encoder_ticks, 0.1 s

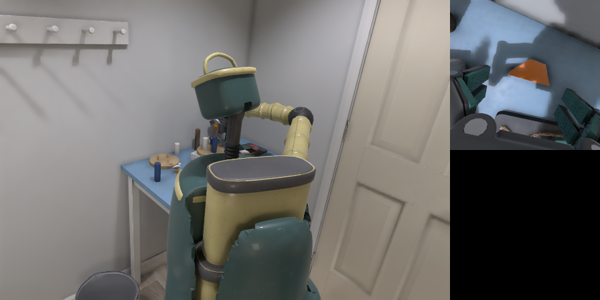R joints 113 40 60 75 111 81 4, 898 -328 22, 1 0 -100, 42 -91 1, 112. Torso joints 400. Base. Camera -700 356 736, 84 -37 -39, -37 -92 9
3338,2499,2726,2905,3309,2964,2098,112,400,0,0,2048

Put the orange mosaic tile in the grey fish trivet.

3337,2499,2726,2903,3310,2963,2099,72,400,0,0,2048
